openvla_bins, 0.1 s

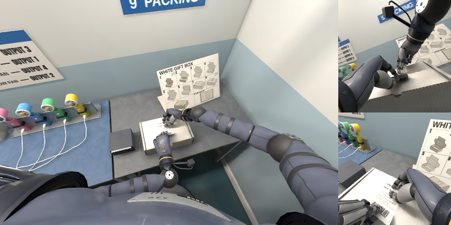R -23 61 739, -49 67 56, -45 -74 49, 2, tips 16 34 124, 16 57 125, 6 43 75, -10 41 66, -22 40 59. L -9 117 693, 8 -21 97, 36 92 17, 0, tips 15 -41 123, 17 -53 125, 6 -45 62, -10 -43 56, -22 -42 51. Base. Head 9 56. Camera 1550, 0 -56 -83

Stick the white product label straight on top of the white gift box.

128 128 128 128 128 128 8 128 129 128 128 128 128 128 128 128 128 128 128 128 128 128 128 128 127 128 128 128 0 128 129 128 128 127 128 128 128 128 128 128 128 128 128 128 128 128 128 128 128
